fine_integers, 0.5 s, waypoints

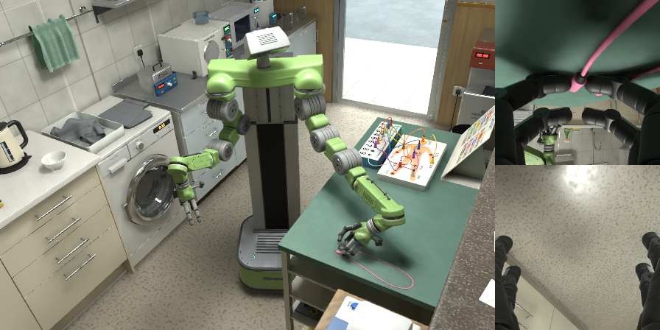R 396 -342 818, -2 3 -100, 87 48 0, 126, tips 18 -74 147, 18 74 147, -18 74 147, -18 -74 147. L 599 311 815, -5 -72 -69, 100 -8 0, 11, tips 18 13 131, 18 -13 130, -18 -13 131, -18 13 131. Base. Camera 1860 191 2111, -81 -14 -57, -10 99 -9
39629,-34201,81753,-15783,-26780,-282,12610,1843,-7388,14665,1842,7371,14671,-1842,7371,14671,-1842,-7372,14671,59859,31131,81457,18216,16872,-7735,1065,1843,1325,13052,1842,-1340,13042,-1842,-1260,13067,-1842,1255,13063,0,0,0

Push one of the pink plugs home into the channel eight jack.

39645,-34190,81758,-15789,-26787,-265,12610,1842,-7381,14669,1842,7362,14675,-1842,7362,14675,-1842,-7362,14675,59754,31095,81254,18219,16889,-7771,693,1840,1137,12943,1842,-841,12950,-1842,-428,12924,-1842,473,12921,13,-27,-2
